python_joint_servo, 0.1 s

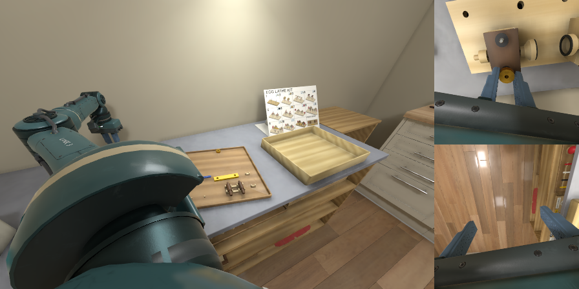R joints 126 22 -104 78 -58 97 -126, 479 -96 334, 0 0 -100, 0 100 0, 110. L joints 88 119 -92 44 93 -88 -16, -25 804 113, 0 0 -100, -86 51 0, 25. Torso joints 370. Base. Head 57 34. Camera 77 74 496, 45 69 -56, 84 -54 0
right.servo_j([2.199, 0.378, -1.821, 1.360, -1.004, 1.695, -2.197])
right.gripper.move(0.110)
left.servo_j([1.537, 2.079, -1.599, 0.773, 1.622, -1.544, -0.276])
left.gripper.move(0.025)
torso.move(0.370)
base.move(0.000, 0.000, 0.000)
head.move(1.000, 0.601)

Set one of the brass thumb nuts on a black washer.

left.servo_j([1.545, 2.081, -1.595, 0.777, 1.611, -1.547, -0.727])
left.gripper.move(0.000)
